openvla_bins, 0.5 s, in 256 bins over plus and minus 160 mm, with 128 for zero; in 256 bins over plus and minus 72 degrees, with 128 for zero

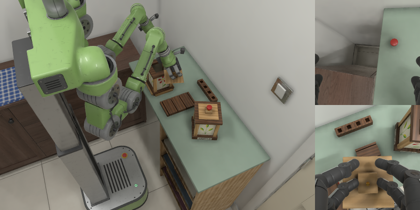R 99 -167 1306, 43 53 74, 6 79 -61, 24, tips 18 -20 146, 18 20 147, -18 22 147, -18 -22 147. L -32 -450 1605, 29 20 94, 49 81 -33, 126, tips 18 83 142, 18 -83 141, -18 -83 141, -18 83 142. Base. Camera 1188, -1 -60 -80

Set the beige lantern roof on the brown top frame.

83 70 184 128 110 105 48 128 128 128 128 128 128 128 126 127 128 129 127 128 128 128 128 128 128 255 128 128 128 128 128 128 128 128 128 128 128 128 128 128 128
